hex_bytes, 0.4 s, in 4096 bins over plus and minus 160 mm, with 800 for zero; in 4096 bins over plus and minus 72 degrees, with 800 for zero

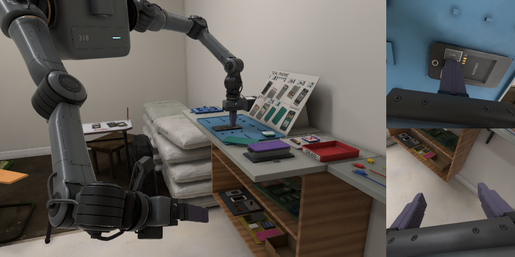R -32 353 525, 59 52 61, 81 -37 -46, 94. L 188 388 1370, 0 100 0, -96 0 -28, 0. Base. Camera 412, -1 28 96, 100 3 0

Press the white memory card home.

80080080080080080000080D7CC76E800800800FFF800800800
